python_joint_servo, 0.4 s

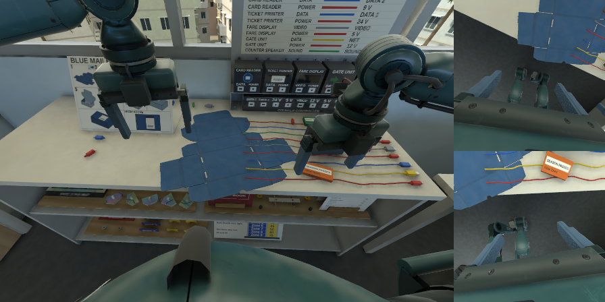R joints 98 70 -85 132 -79 98 -117, 326 -258 964, 0 0 -100, 0 -100 0, 110. L joints 108 30 -87 103 108 -98 75, 408 85 1039, 0 0 -100, 0 -100 0, 110. Torso joints 334. Base. Head -8 46. Camera 109 -11 1263, 69 -10 -71, -14 -99 0
right.servo_j([1.717, 1.221, -1.485, 2.302, -1.384, 1.702, -2.046])
right.gripper.move(0.110)
left.servo_j([1.890, 0.521, -1.511, 1.803, 1.894, -1.715, 1.314])
left.gripper.move(0.110)
torso.move(0.334)
base.move(0.000, 0.000, 0.000)
head.move(-0.145, 0.796)

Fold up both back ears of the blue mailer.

right.servo_j([1.717, 1.220, -1.485, 2.301, -1.384, 1.702, -2.046])
left.servo_j([1.890, 0.521, -1.511, 1.801, 1.894, -1.716, 1.313])
base.move(0.014, -0.063, 0.053)
